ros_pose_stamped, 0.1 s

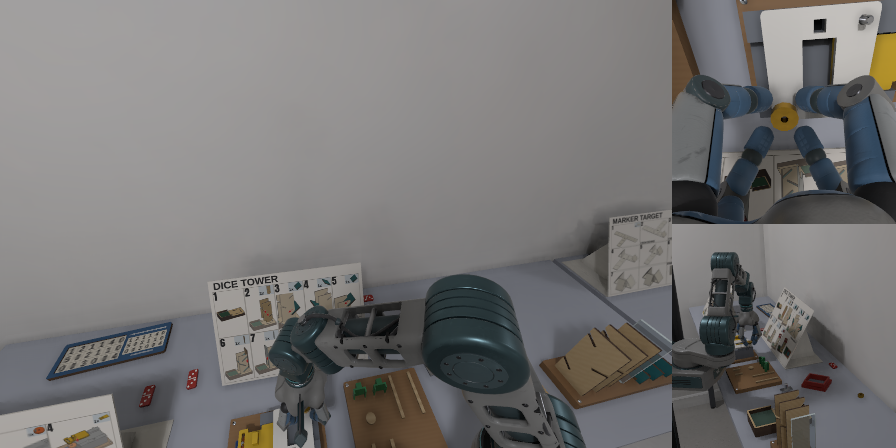R 228 325 87, 0 0 -100, 36 93 0, 35, tips 0 -27 157, 27 0 157, 0 27 157, -28 0 157. Base. Camera 24 188 779, 78 23 -58, 29 -96 0
pose: {position: {x: 0.2277, y: 0.3252, z: 0.0870}, orientation: {x: -0.186, y: -0.983, z: 0.000, w: 0.002}}
gripper: {position: 0.0354}
thumb: {thumb_x: 0.0000, thumb_y: -0.0271, thumb_z: 0.1569}
index: {index_x: 0.0272, index_y: 0.0000, index_z: 0.1574}
middle: {middle_x: 0.0000, middle_y: 0.0273, middle_z: 0.1574}
ring: {ring_x: -0.0276, ring_y: 0.0000, ring_z: 0.1571}
base: {forward: 0.0000, left: 0.0000, turn_left: 0.000}

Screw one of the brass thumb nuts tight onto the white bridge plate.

pose: {position: {x: 0.2278, y: 0.3254, z: 0.0868}, orientation: {x: 0.066, y: -0.998, z: -0.001, w: -0.002}}
gripper: {position: 0.0351}
thumb: {thumb_x: 0.0000, thumb_y: -0.0265, thumb_z: 0.1569}
index: {index_x: 0.0271, index_y: 0.0000, index_z: 0.1574}
middle: {middle_x: 0.0000, middle_y: 0.0270, middle_z: 0.1575}
ring: {ring_x: -0.0269, ring_y: 0.0000, ring_z: 0.1570}
